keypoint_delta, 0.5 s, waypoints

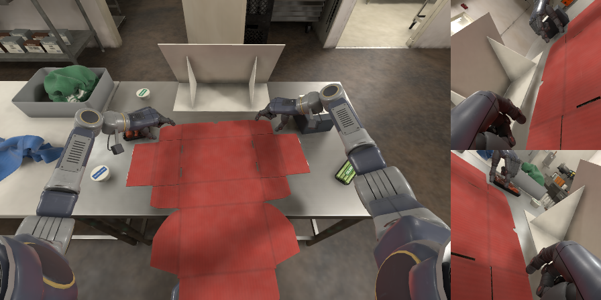R 162 570 519, -29 95 11, -89 -31 32, 49, tips 15 3 124, 15 90 125, 6 44 75, -10 40 66, -22 39 60. L -231 566 482, 27 91 32, -82 39 -42, 50, tips 15 -2 124, 15 -91 126, 6 -43 74, -10 -40 66, -22 -39 60. Base. Head 0 55. Camera 604, 0 82 57, 100 0 0

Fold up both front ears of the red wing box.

R499506499503502497495499500t500500500i500500500m500500500r500500500l500500500 L500505499503499502496502498t500500500i500500500m500500500r500500499l500500500 B500500500
